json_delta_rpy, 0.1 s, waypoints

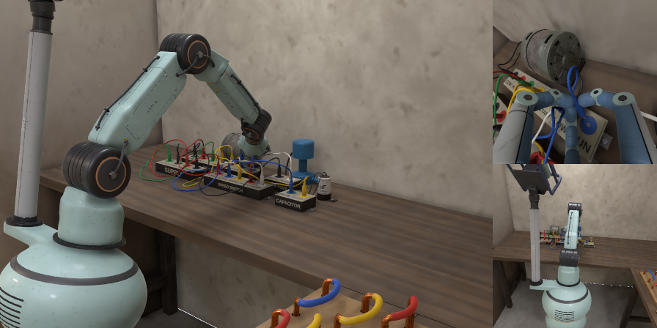R 656 127 77, 56 57 -60, 8 -76 -65, 6, tips 0 -10 130, 11 8 133, -10 -1 130. Base. Camera -758 -1103 560, 72 64 -26, 66 -75 -1

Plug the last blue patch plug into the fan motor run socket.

{"arm": {"position": {"x": -1.9, "y": -3.7, "z": -6.0}, "rotation": {"roll": 0.6, "pitch": 0.8, "yaw": -0.5}, "grip": 0.00, "thumb": {"thumb_x": 0.0, "thumb_y": 5.2, "thumb_z": -3.4}, "index": {"index_x": -13.6, "index_y": -10.0, "index_z": -10.2}, "middle": {"middle_x": 11.1, "middle_y": 0.6, "middle_z": -7.9}}, "base": {"forward": -0.1, "left": 0.0, "turn_left": 0.0}}
